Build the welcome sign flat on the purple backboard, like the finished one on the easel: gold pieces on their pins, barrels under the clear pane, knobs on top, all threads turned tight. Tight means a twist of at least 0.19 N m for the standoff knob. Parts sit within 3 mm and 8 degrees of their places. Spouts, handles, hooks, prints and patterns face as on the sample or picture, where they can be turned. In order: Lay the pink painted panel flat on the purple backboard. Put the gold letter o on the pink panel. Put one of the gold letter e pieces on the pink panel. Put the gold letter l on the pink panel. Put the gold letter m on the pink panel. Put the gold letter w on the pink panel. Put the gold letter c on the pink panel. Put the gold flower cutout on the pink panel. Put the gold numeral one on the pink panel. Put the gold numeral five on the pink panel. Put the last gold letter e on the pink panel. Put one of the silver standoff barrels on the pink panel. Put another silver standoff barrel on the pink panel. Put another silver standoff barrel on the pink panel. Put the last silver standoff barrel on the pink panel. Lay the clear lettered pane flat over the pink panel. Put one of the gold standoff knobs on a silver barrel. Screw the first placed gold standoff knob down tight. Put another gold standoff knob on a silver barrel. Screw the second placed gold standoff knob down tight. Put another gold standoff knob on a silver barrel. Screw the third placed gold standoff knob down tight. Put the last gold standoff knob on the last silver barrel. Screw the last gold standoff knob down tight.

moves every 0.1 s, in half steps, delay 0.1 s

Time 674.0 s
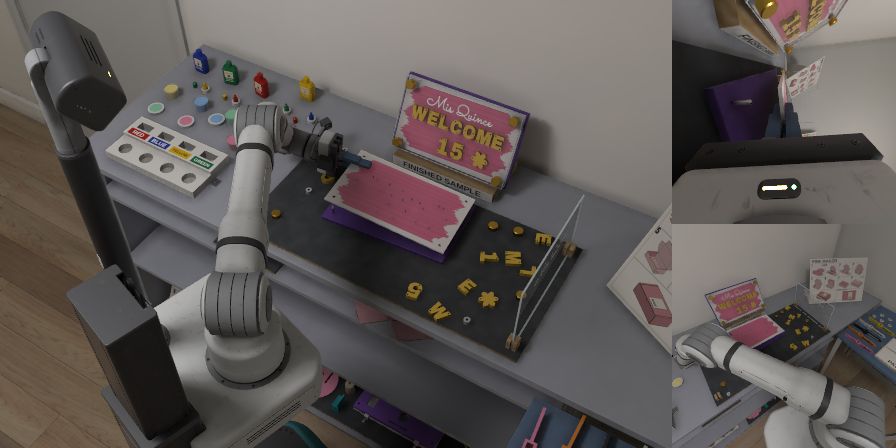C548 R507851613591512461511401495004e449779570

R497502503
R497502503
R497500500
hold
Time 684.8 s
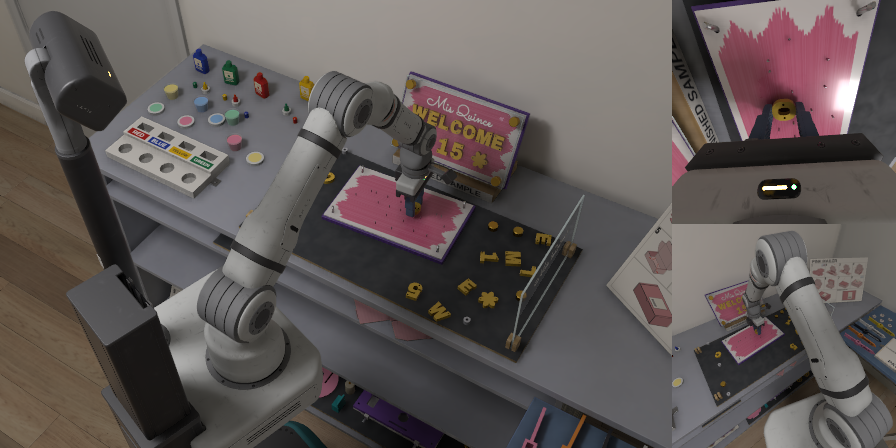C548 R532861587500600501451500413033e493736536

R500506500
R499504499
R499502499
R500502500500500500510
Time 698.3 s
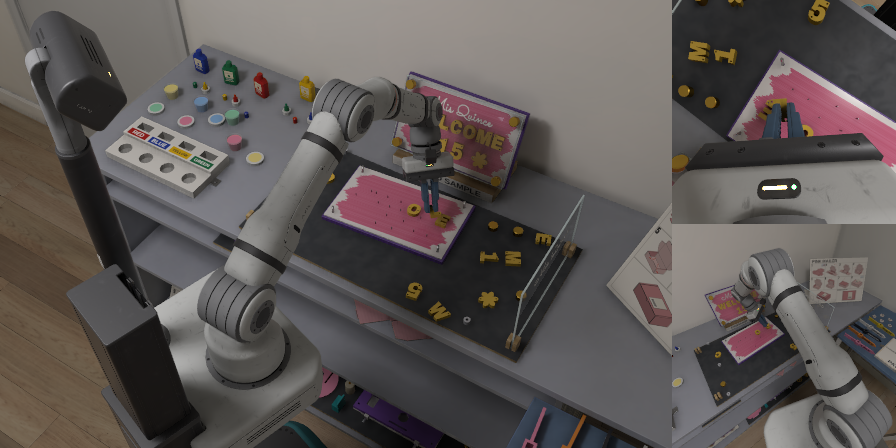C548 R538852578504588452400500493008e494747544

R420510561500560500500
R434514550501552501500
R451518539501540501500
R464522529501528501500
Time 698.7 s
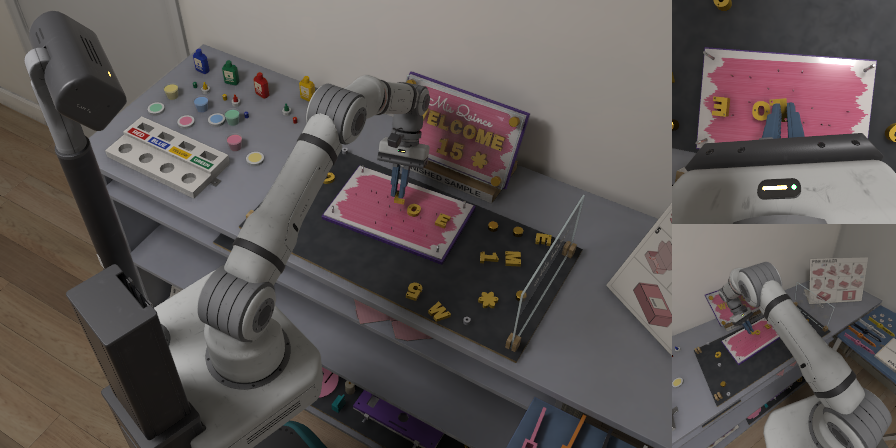C548 R520854592482588455407500537008e490754550

R480522517500516500500
R493518504
R500510500
R500504500
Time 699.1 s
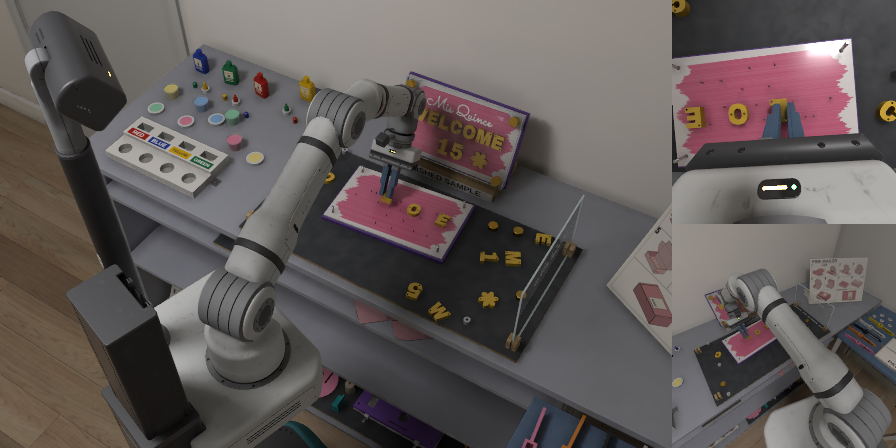C548 R515858596476588458413500550008e490758552

hold
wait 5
R499502499
R499504499
R500506500
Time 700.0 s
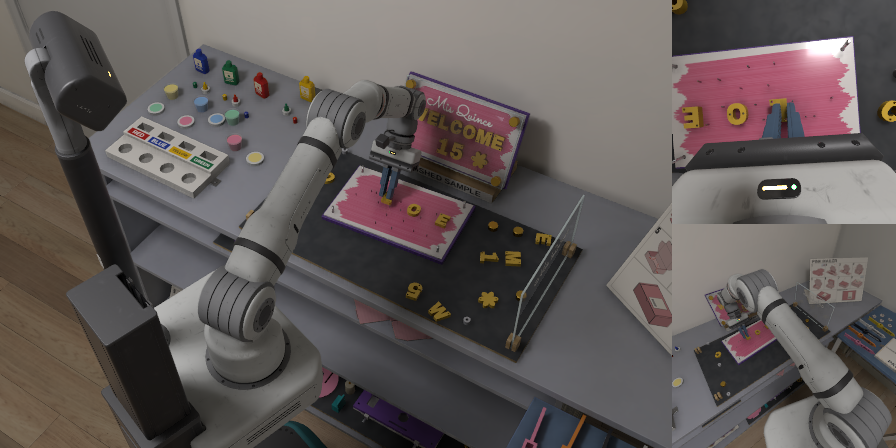C548 R515859596476588458413500549008e490758553

R500506500
R500506500
R500504500
R500504500
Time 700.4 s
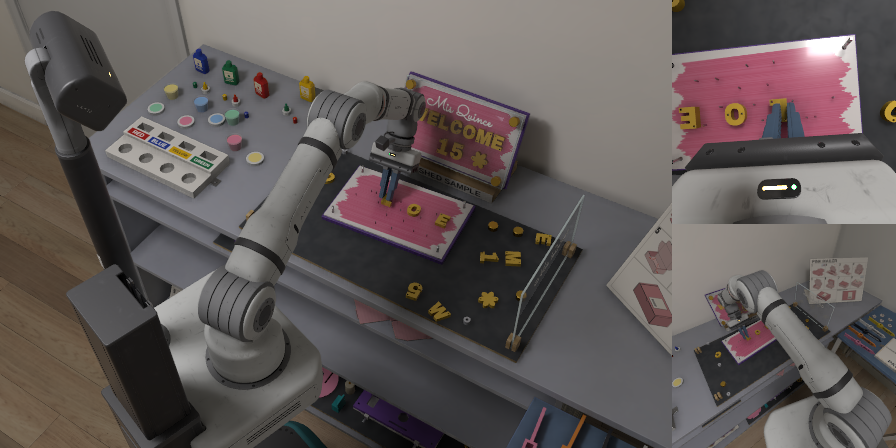C548 R515860596476588458413500549008e490759553

R500504500
hold
R500502500501500499510
hold
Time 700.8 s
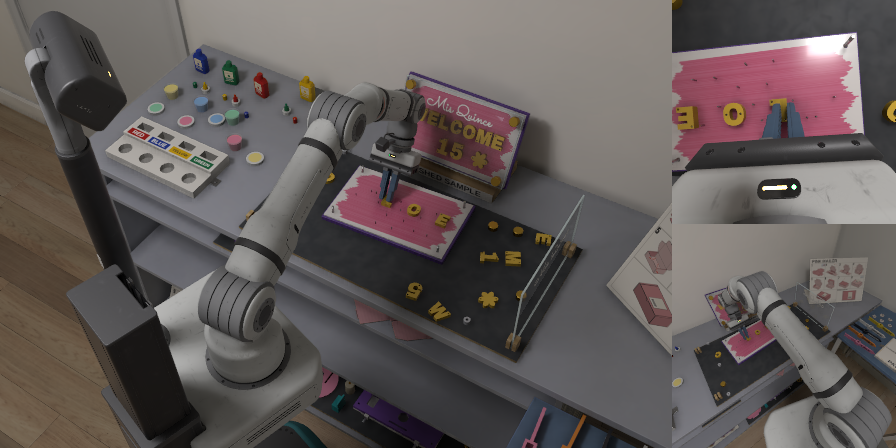C548 R515861596476588458413500549008e490760553

hold
hold
hold
hold
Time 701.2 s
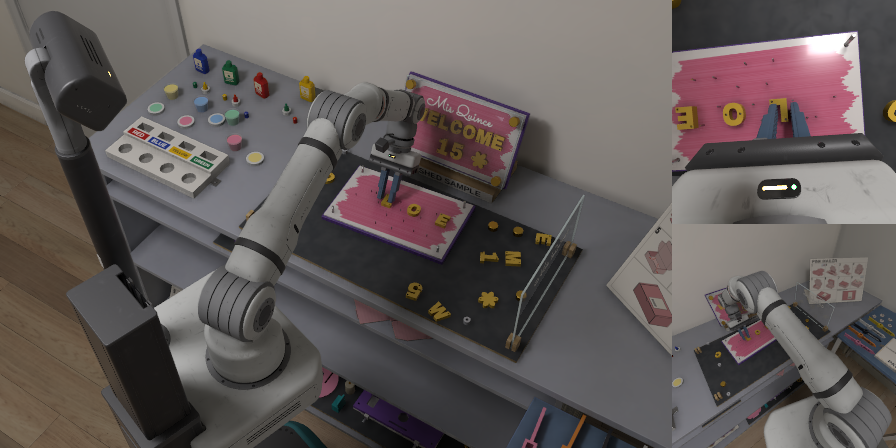C548 R515861596477588459413500549018e490760553

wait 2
R501486499
R506472494501500501528
R526462481504502499500
R553462466507504496500
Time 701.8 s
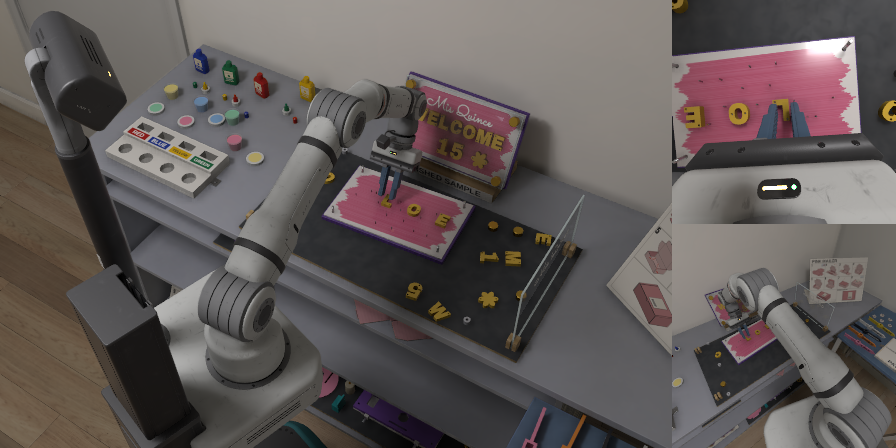C548 R516858596476588459413500549018e490757552

R580470450513504493500
R596480438516504490500
R603488434517506489500
R603492434517506489500
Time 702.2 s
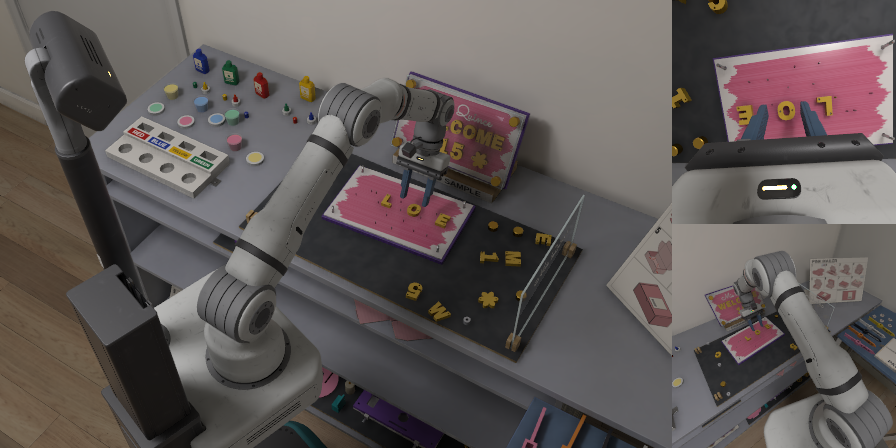C548 R534852584481593469415499553046e497748542

R603496434517506489500
R604498432519506488500
R604502432517506486500
R604502435517506486500
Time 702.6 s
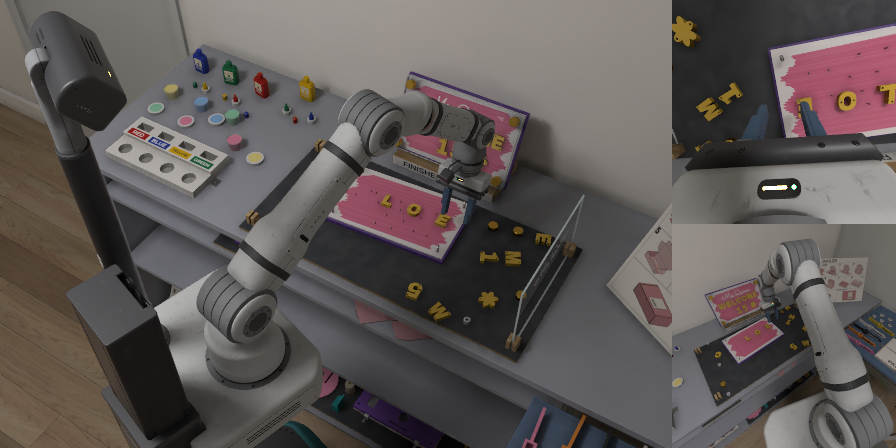C548 R557851569488598483418499557046e506742530

R603506437516506488500
R599510438516506488500
R584518446516504488500
R564522460513504490500
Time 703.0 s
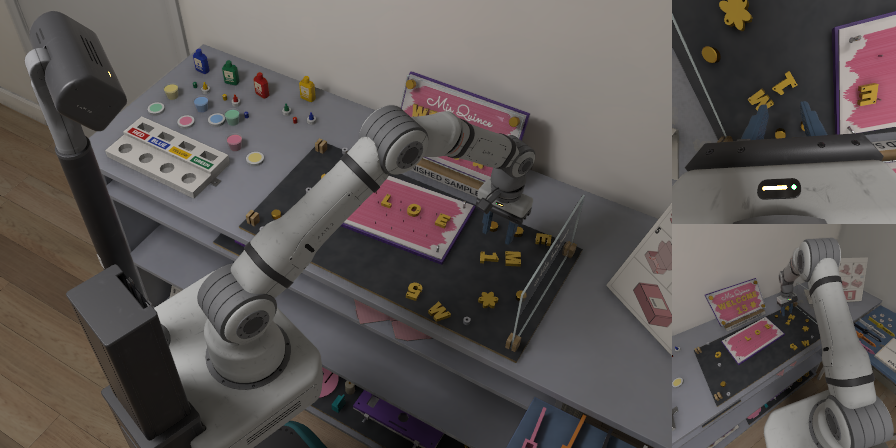C548 R579853555496600496420500560046e516742518

R537524478
R514522492
R503514497501500499500
hold
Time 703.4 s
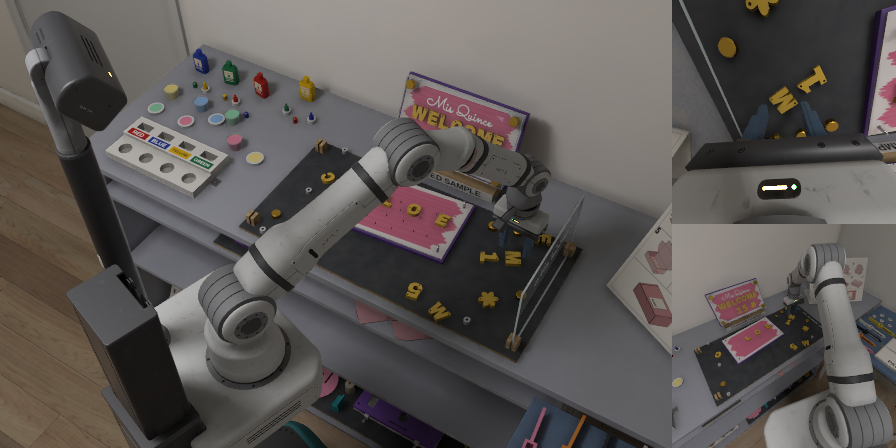C548 R586858551499600500421499561046e520746514

hold
R499500501
hold
hold
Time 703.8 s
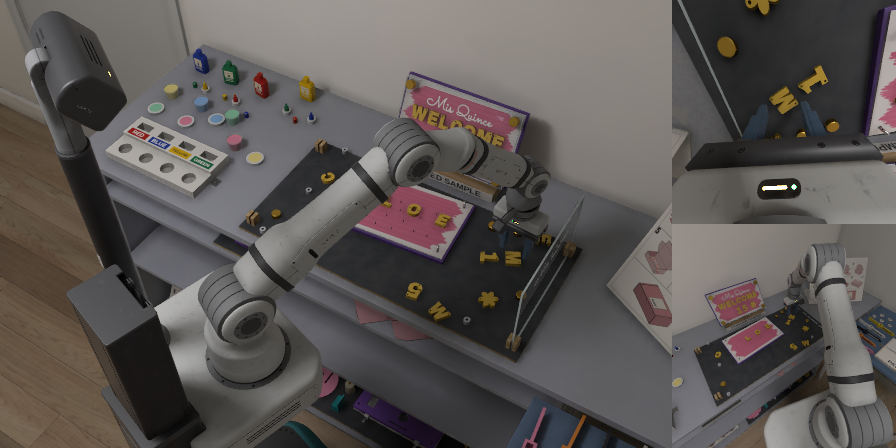C548 R586858550500600501421499561046e521746514

hold
R500496500500488500500
R500494500500474500497
R500494500500452500500
R499502499500434500500
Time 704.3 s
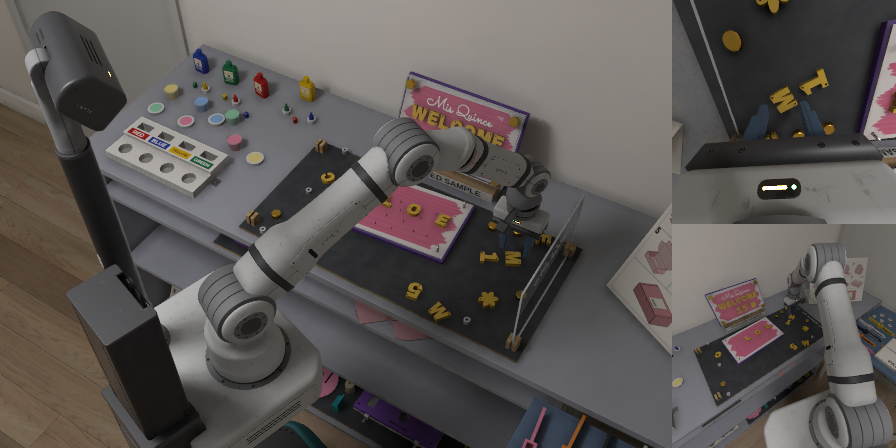C548 R586858551500600501413499550043e520745514

R501522499500440500500
R501540499500456500500
R500540500500476500500
R500528500499492499481
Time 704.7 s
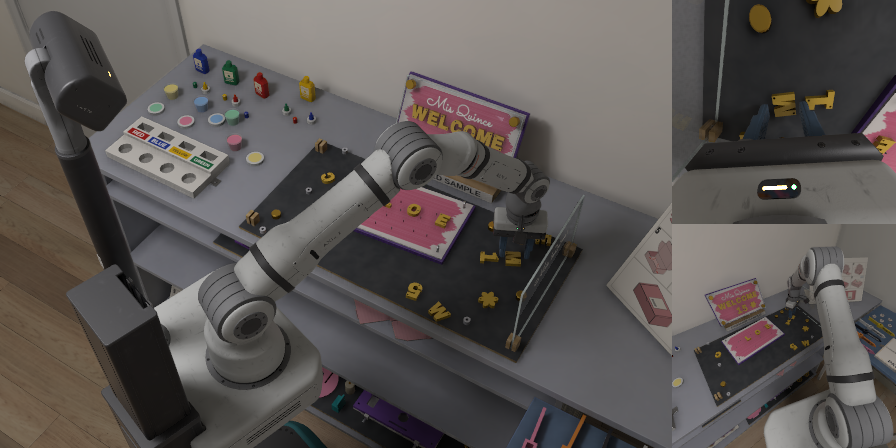C548 R586863550499600501401499512043e522748514

R500514500
R500506500
R500502500
hold
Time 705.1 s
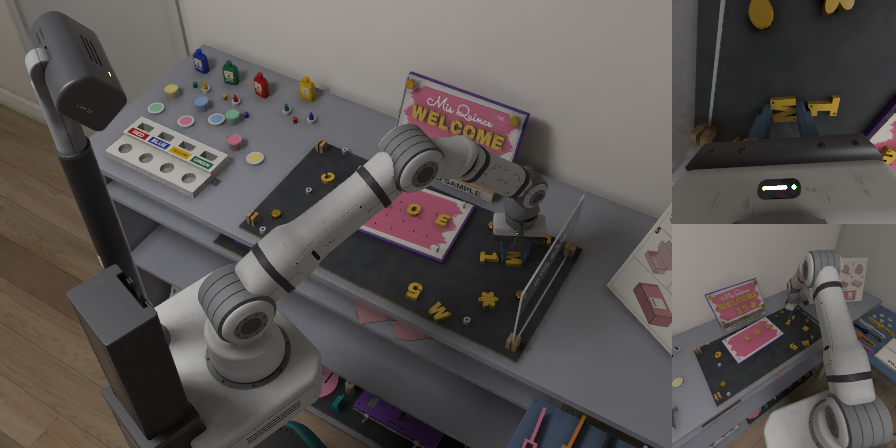C548 R586866550500600500401500510033e523751515

hold
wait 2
R499486499
R496472501
R483456511500490500500
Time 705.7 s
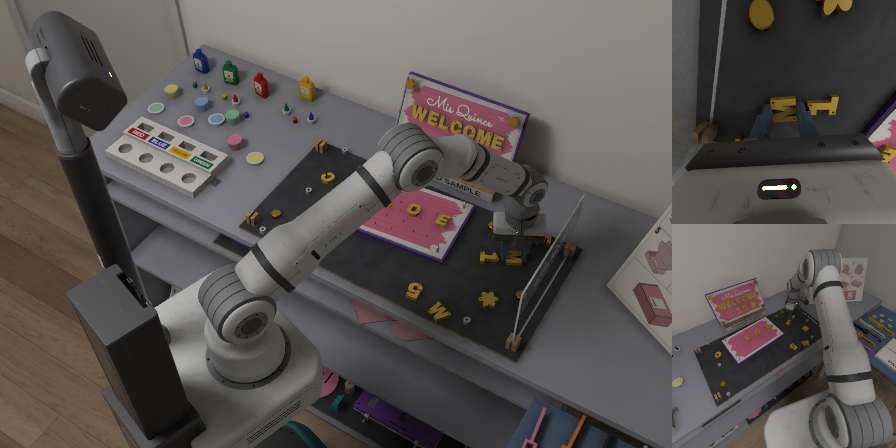C548 R586864550500600500401500511033e522750515

R464450523500478500500
R440456541500460500500
R420468555501442501500
R408480564501434501500
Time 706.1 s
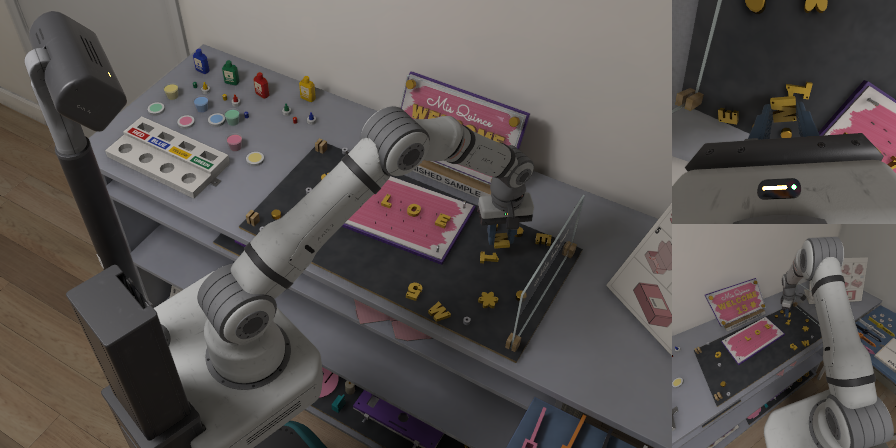C548 R576855557501600500401501488033e516741516

R404488568500432500500
R403496566500430500500
R406500564499432501500
R418504557500438500500
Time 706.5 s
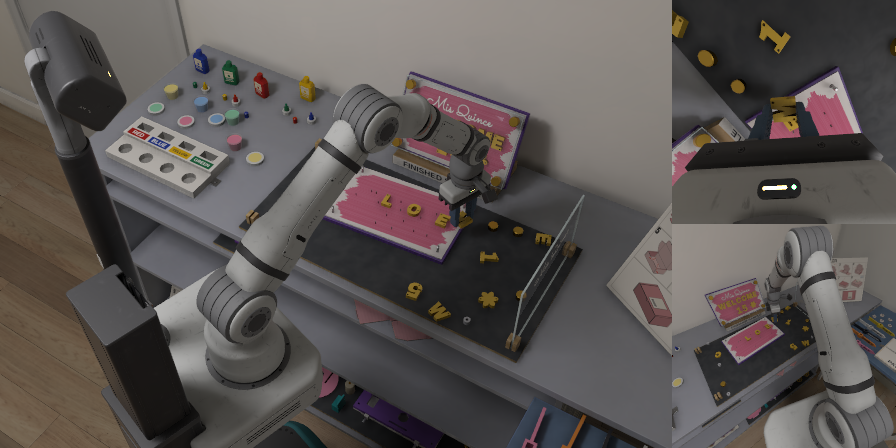C548 R555853572500600500420501440033e505734524

R431512547501446501500
R448520536501458501500
R464524526500472500500
R480524514500486500500
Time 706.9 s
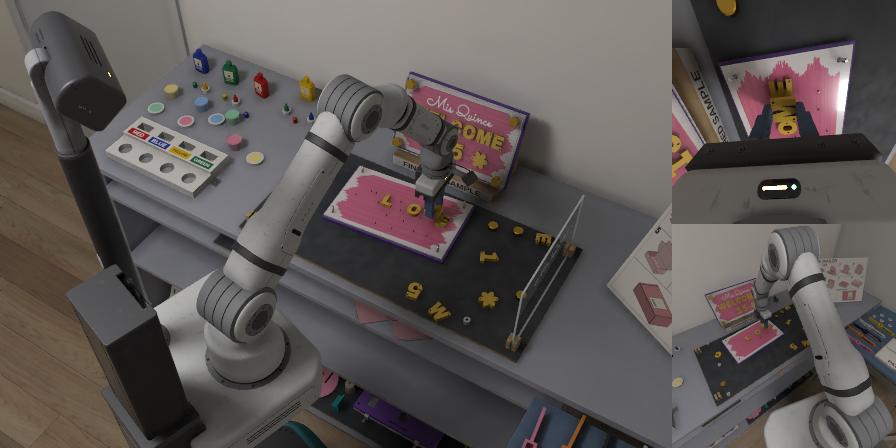C548 R542856581500600500448500415033e498734531

R493518504
R500510500
hold
R500500500500500500500
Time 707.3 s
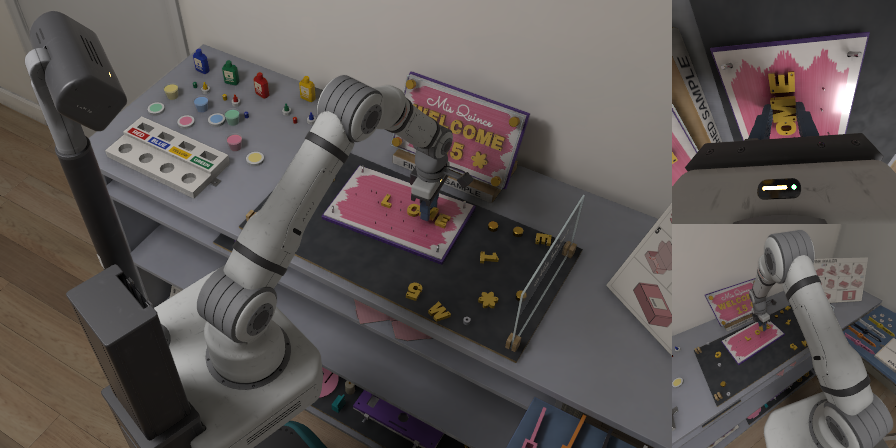C548 R540860582500600500451500413033e497736533

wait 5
R499502499
R499504499
R499506499
R500506500
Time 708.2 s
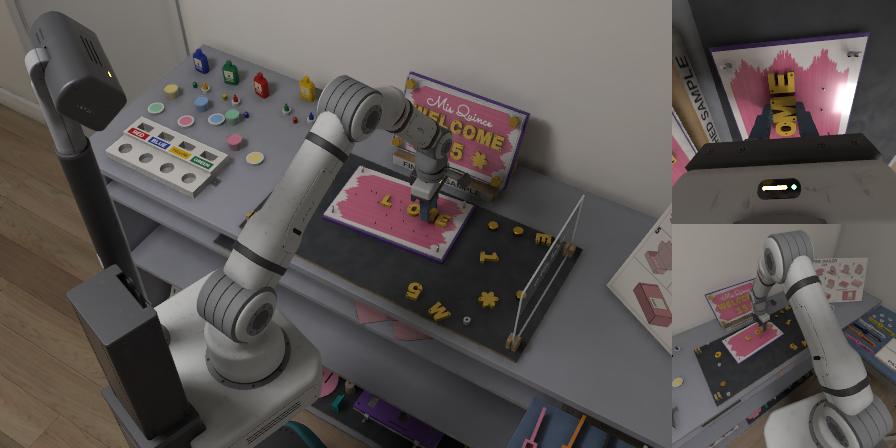C548 R540860582500600500451500413033e497736533

R500506500
R500506500
R500506500
R500504500
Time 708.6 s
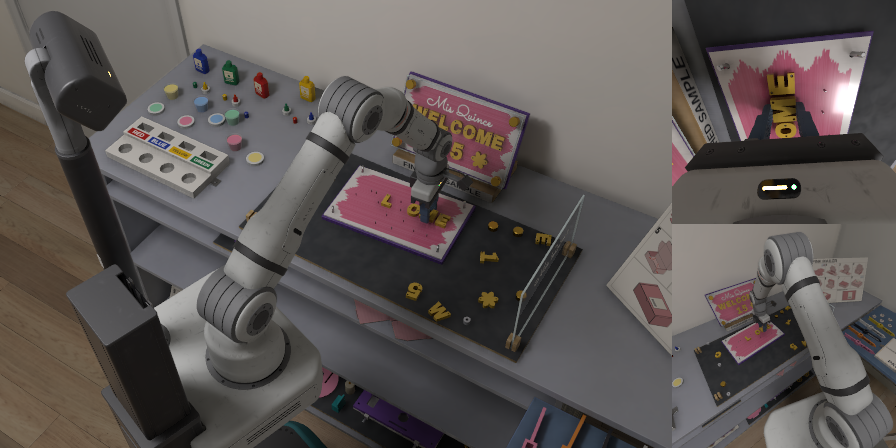C548 R540862582500600500451500413033e498737534

R500502500
R500500500500502500510
R500500500500502500509
hold
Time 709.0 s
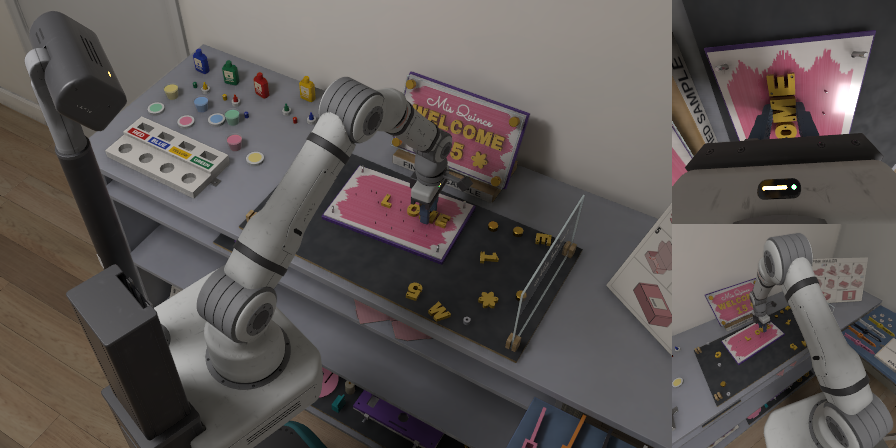C548 R540863582500600500451500413033e498737534

hold
hold
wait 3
R500486497
R500472492500500500505
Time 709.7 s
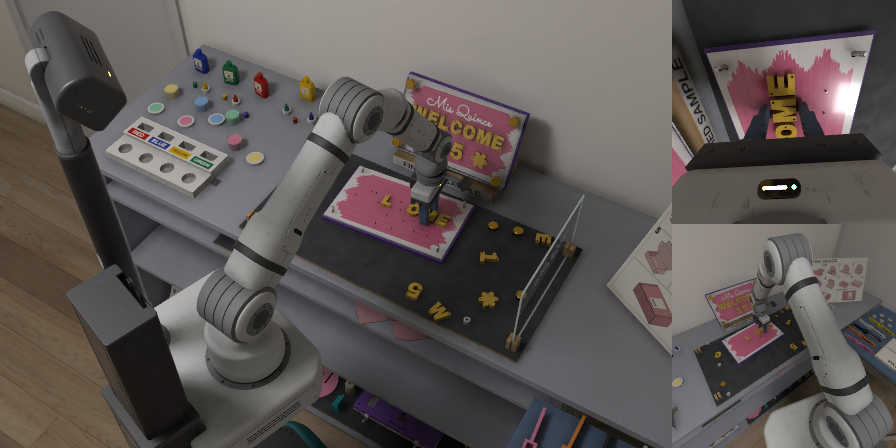C548 R540863582500600500450500413042e498738534

R499460470500504500500
R501458443500510500500
R501464412500516500500
R500476391500522500500
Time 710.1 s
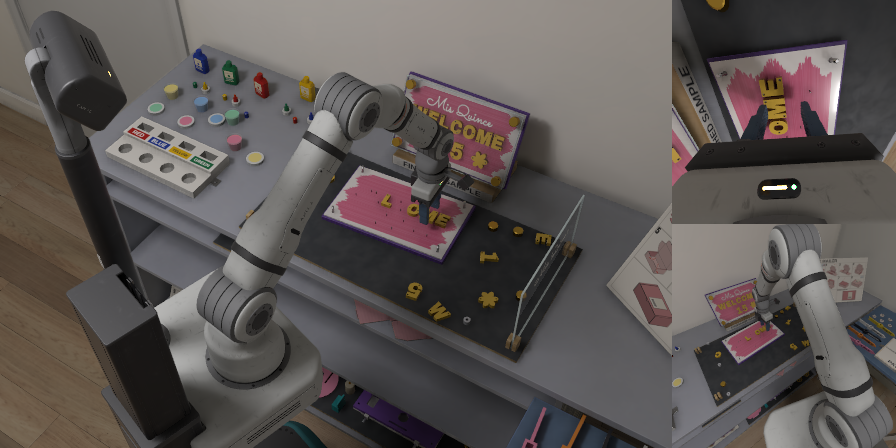C548 R540855576500600500447501415047e496730528

R501486380500524500500
R501492377499524501500
R501496377499524501500
R502500378500526500500
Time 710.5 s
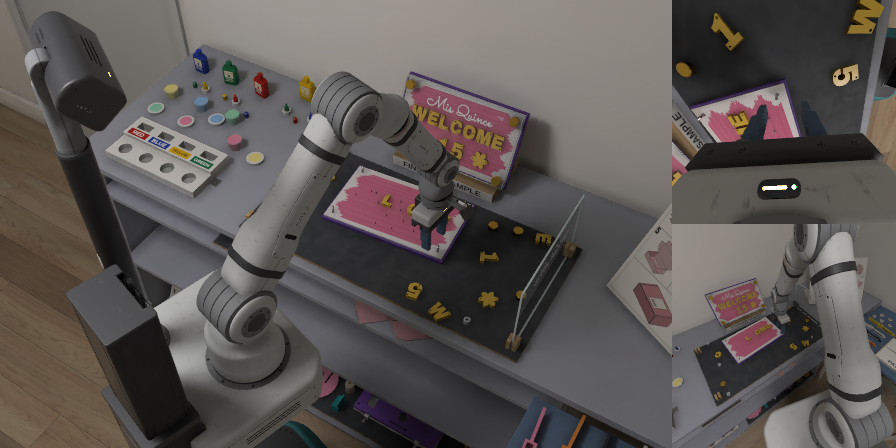C548 R540852550500600501433501425047e496720514

R501504380500526500500
R500510385499524501500
R502518404497520500500
R501524426497516500500
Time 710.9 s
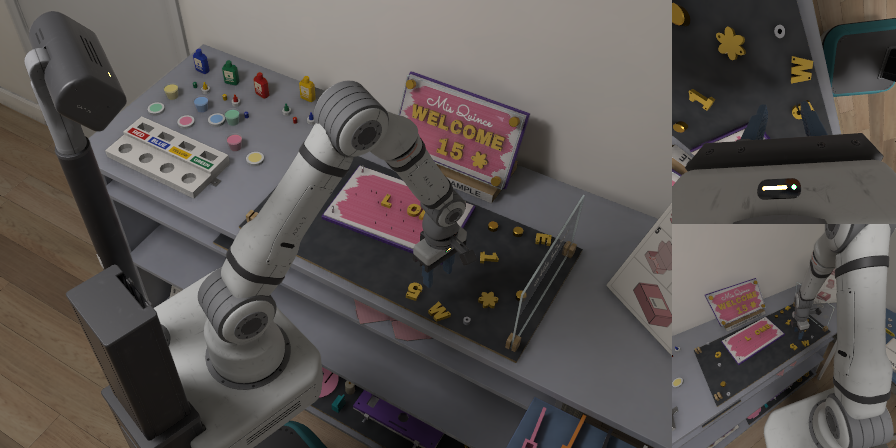C548 R540852524500600501420501440047e498715501

R499526459
R499522484500502500500
R500514497
hold
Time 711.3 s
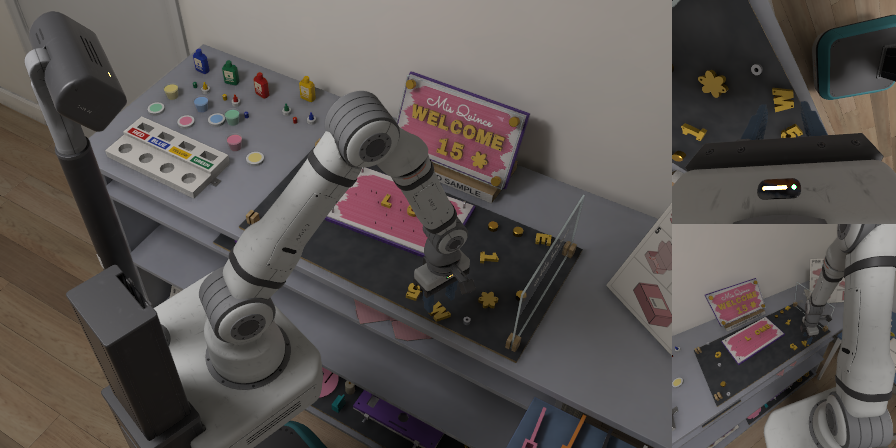C548 R540858514500600501416500446047e502717497

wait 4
R500500500
hold
hold
R500508500
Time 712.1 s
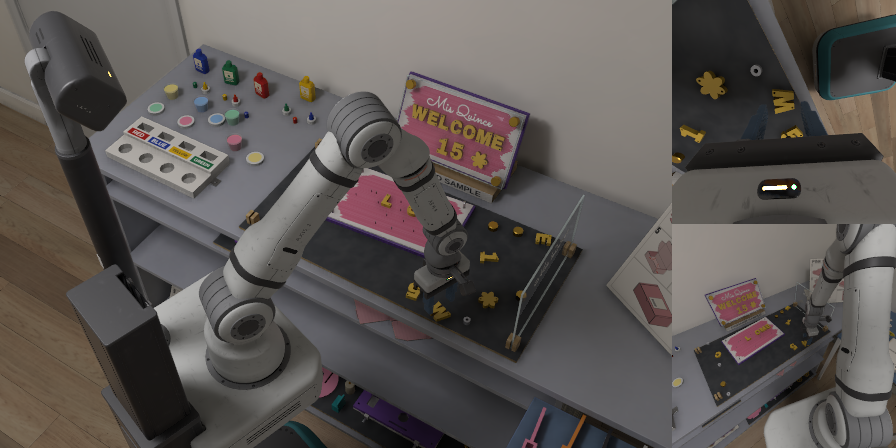C548 R540858514500600501416500446047e503717497

R500520500
R500530500
R500532500
R500524500
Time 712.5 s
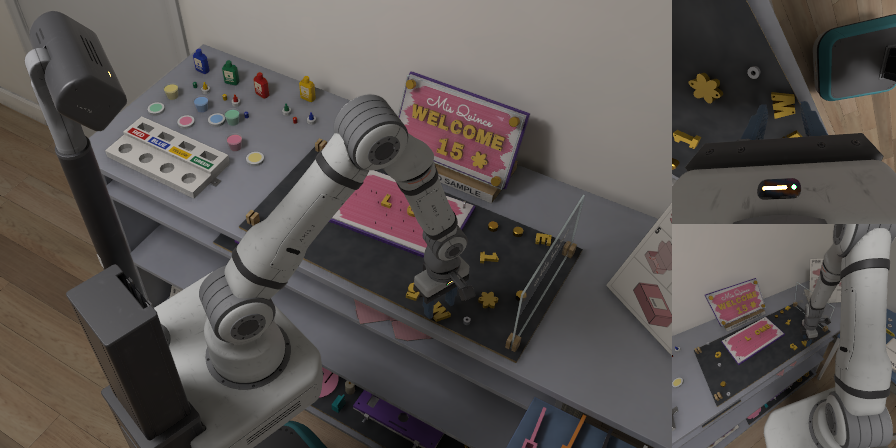C548 R540863514500600500416500446047e505720498

R500514500500500500477
R500508500
R500504500
hold
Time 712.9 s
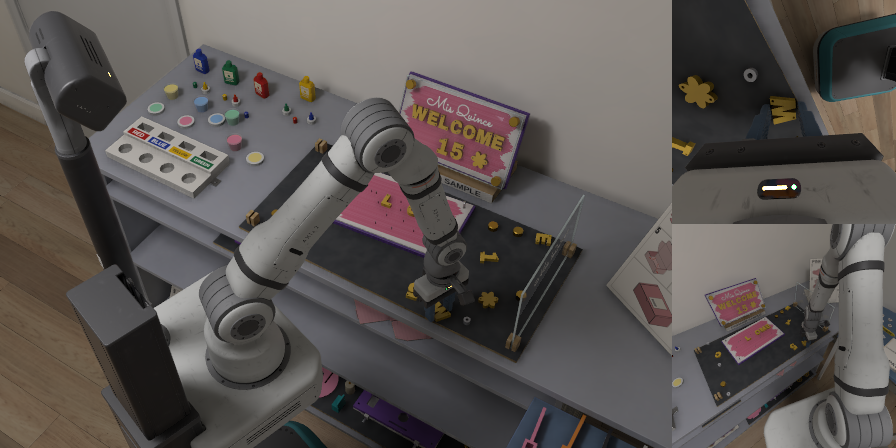C548 R540866514500600500416500446034e508722500

hold
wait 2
R500488500
R497474506
R490460521500498500500
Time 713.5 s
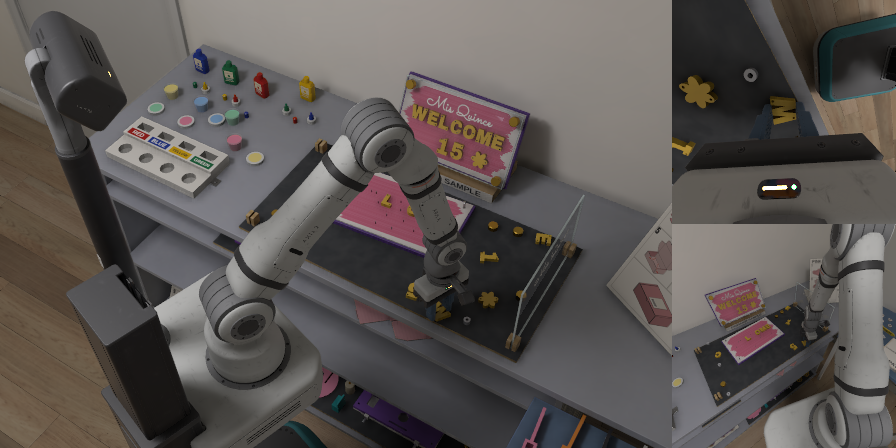C548 R540865514500600500416500446033e507722499

R480454542500494500500
R468462570500490500500
R459472593500486500500
R454480605500484500500
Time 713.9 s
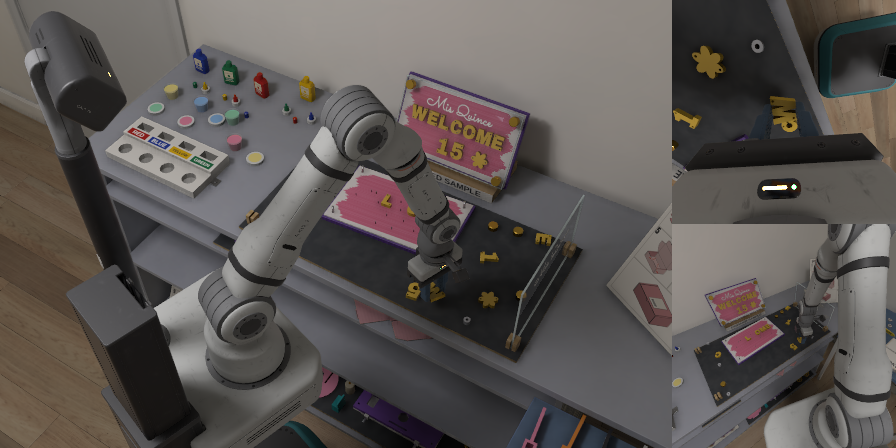C548 R536857523500600500418501442033e499716502

R453486607500484500500
R452492605501484501500
R453494607501484501500
R453496607501484501500
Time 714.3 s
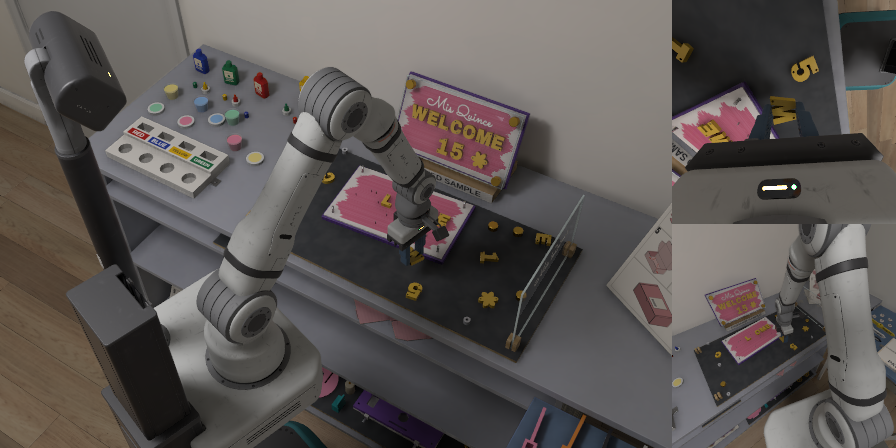C548 R526854546500600500426500433033e491716514

R453498607501484501500
R453500607500484500500
R453502607500484500500
R452504605501482501500
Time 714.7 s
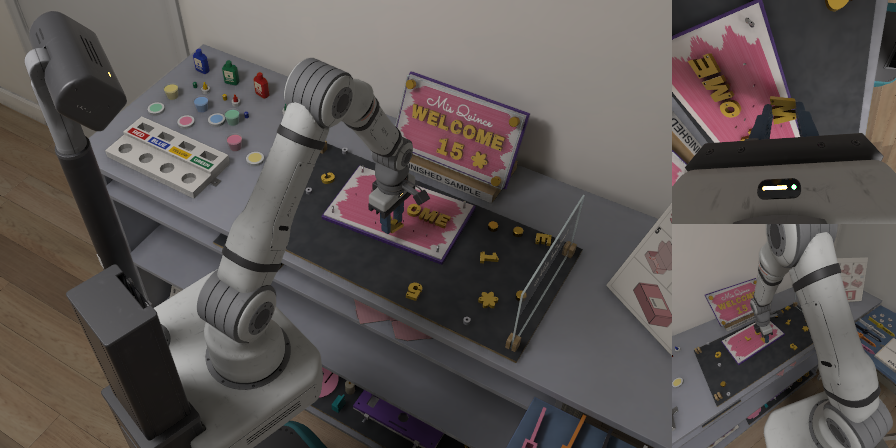C548 R516853570500600500435500424033e484720526

R454504603501482501500
R459508596503484500500
R462512587501486499500
R471518567500488500500
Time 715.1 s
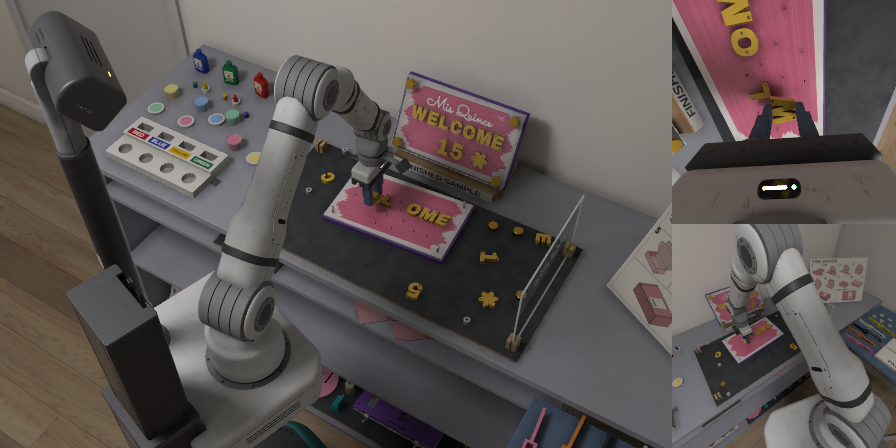C548 R506854592500600500445500416033e478727538

R479522548501492501500
R490520527
R496516510
R499510501
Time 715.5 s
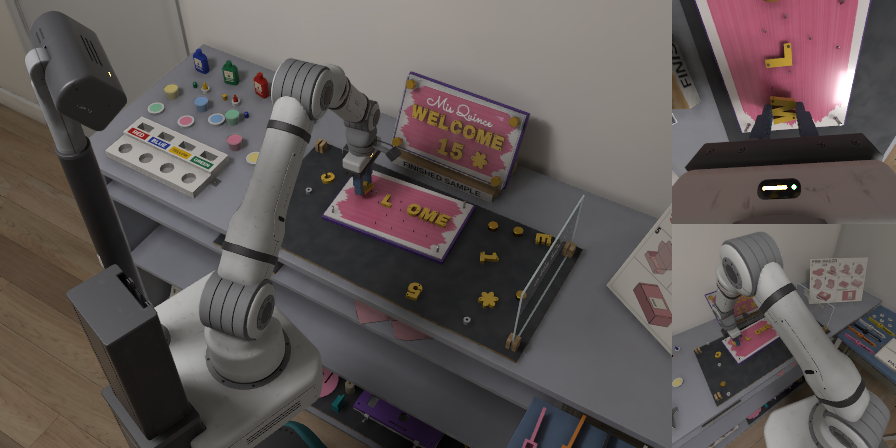C548 R502858604500600500451500413033e476734545

R500504500
hold
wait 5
R500502497
R500504497
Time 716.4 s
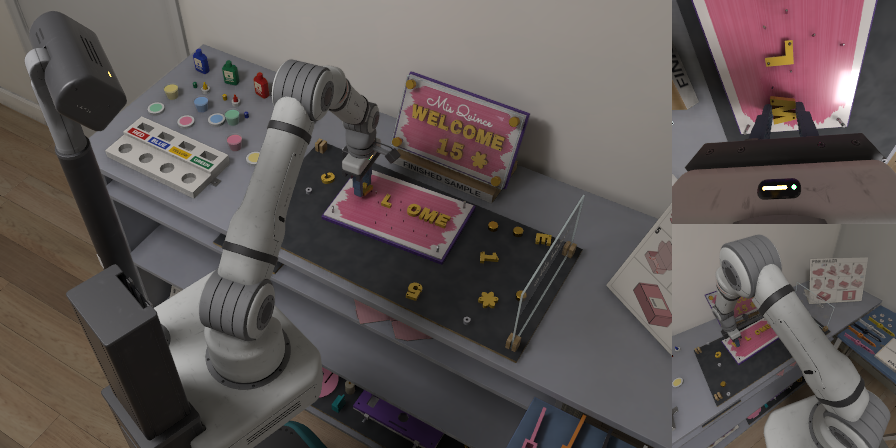C548 R501860604500600501451500413033e476735545

R500506500
R500506500
R500506500
R499506499
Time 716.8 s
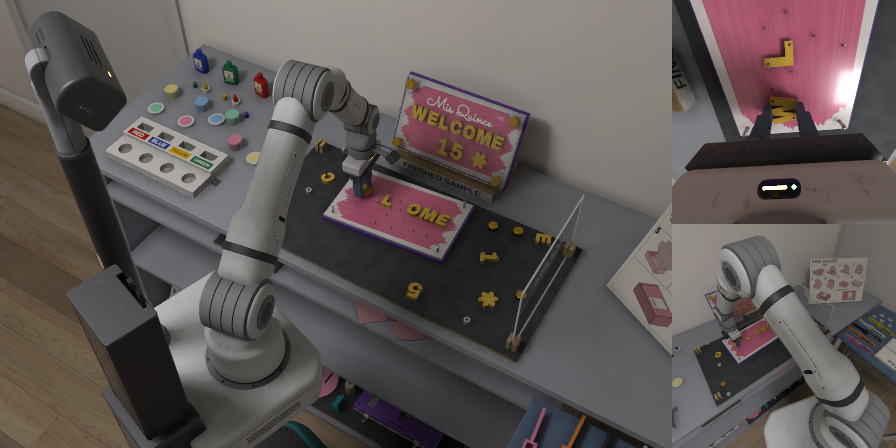C548 R501861604500600501451500413033e476735546

R500506500
R500504500
R500502500
R499502499500498500510
